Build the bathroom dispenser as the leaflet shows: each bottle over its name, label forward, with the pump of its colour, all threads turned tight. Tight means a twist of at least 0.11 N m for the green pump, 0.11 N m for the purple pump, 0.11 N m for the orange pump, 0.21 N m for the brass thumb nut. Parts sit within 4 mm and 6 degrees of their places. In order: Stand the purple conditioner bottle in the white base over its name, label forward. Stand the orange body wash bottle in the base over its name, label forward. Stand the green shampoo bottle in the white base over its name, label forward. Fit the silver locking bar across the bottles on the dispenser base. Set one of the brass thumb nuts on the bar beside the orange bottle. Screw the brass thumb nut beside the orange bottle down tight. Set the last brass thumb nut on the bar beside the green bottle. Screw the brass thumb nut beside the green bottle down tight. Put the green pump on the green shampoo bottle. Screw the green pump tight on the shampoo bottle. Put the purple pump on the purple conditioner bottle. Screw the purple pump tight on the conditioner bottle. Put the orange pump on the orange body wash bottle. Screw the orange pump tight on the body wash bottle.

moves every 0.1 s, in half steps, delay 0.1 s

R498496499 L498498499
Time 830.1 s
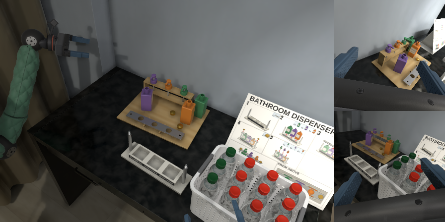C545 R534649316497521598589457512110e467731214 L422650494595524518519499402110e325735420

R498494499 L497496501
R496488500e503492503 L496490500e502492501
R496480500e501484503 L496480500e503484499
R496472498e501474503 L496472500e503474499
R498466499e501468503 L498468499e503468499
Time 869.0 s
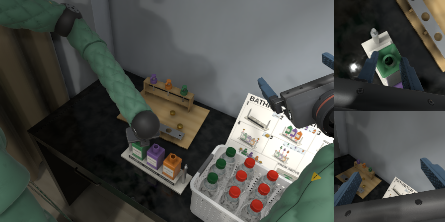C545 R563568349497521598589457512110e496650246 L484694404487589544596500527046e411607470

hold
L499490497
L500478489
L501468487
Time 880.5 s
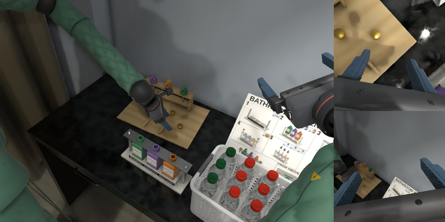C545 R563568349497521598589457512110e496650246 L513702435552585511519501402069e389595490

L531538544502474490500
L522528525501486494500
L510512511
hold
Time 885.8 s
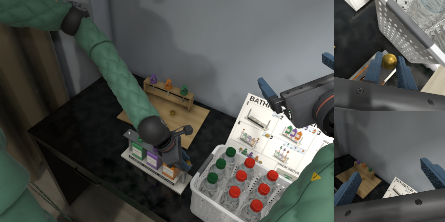C545 R563568349497521598589457512110e496650246 L528690374558582500499501400026e419603465

L496508498
hold
L498496499
hold
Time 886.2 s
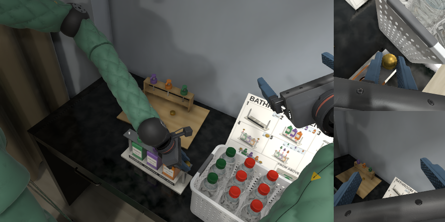C545 R563568349497521598589457512110e496650246 L528691374558582500499500400026e419604465

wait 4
L498496499500500500519
hold
hold
hold
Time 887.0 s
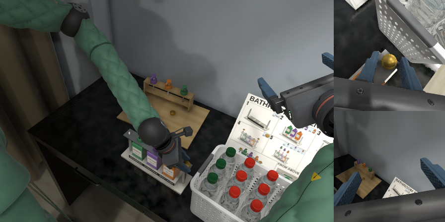C545 R563568349497521598589457512110e496650246 L528691374558582500499500400045e419604465

L497498501497496501500
L496496500487480505500
L496494500474460510500
L496494500463436523500
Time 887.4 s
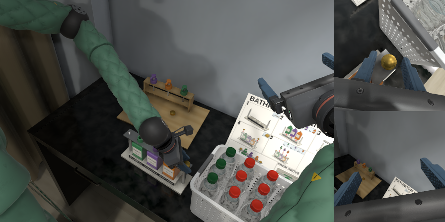C545 R563568349497521598589457512110e496650246 L528691374555583500509494401045e418605465

L496494500456416535500
L495494498457406542500
L494496499464402546500
L494496499473398545500
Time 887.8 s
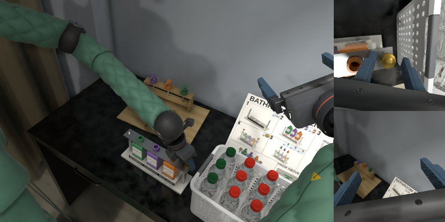C545 R563568349497521598589457512110e496650246 L527691374532595500567478429045e416617458

L494498499481394544500
L494500499489394535500
L494502499494390524500
L495504498497386512500
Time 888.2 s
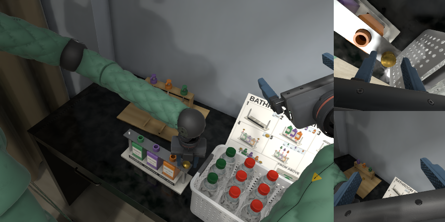C545 R563568349497521598589457512110e496650246 L527691374503600500600497499045e419627445

L496506500500386504500
L497504501502386501500e488546449
L498500499500386500500
L498498499501386498500
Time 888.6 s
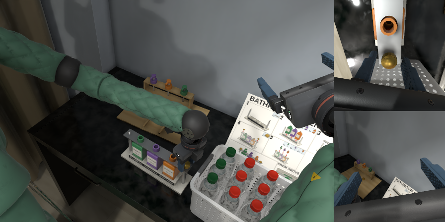C545 R563568349497521598589457512110e496650246 L527692374499600500568501573045e415638434

L496498498502384501500
L498498499502384501500
L498498499501390498500
L496498500501410498500
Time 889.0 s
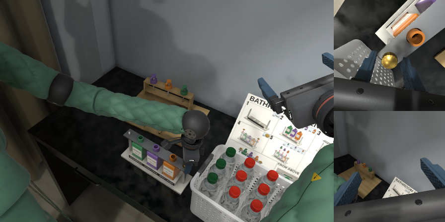C545 R563568349497521598589457512110e497650246 L527692374499600499490500599045e410649422

L496496498501434498460e499514458
L498496499502462501460
L497498501502486501460
L497498501500500500460
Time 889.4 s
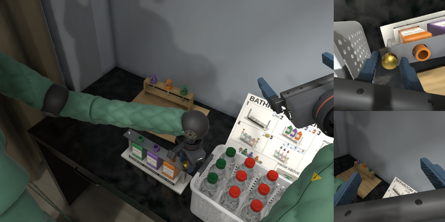C545 R563568349497521598589457512110e496650246 L527692374499600500451500587029e407654413

hold
hold
L498498499501506498500
L498498499501530498500
